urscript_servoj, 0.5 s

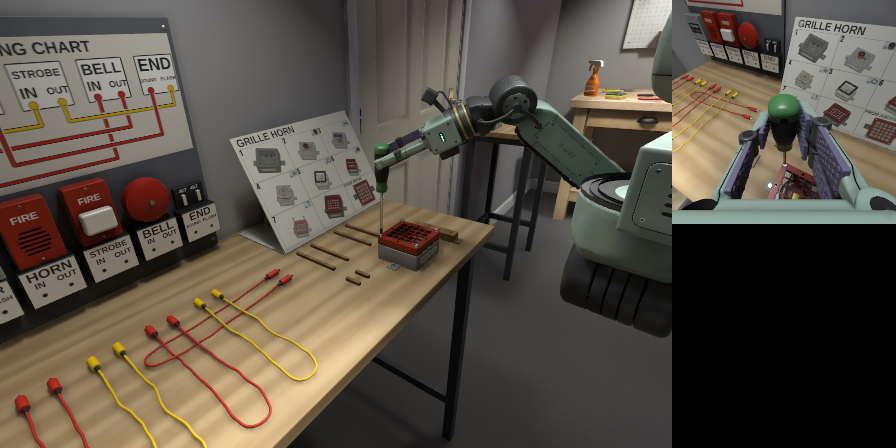R joints 84 74 -50 134 -85 67 11, 661 -28 235, 71 54 -45, 60 -80 0, 32. Torso joints 614. Base. Camera 130 483 449, 73 -52 -44, -60 -80 -6
servoj([1.4715, 1.2969, -0.8678, 2.3398, -1.4818, 1.1715, 0.1943])
rq_move(187)
set_torso([0.614])
set_base([0.000, 0.000, 0.0000])

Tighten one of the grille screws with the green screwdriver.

servoj([1.3500, 1.6149, -0.8813, 2.1357, -1.2971, 1.4298, 0.2472])
rq_move(198)
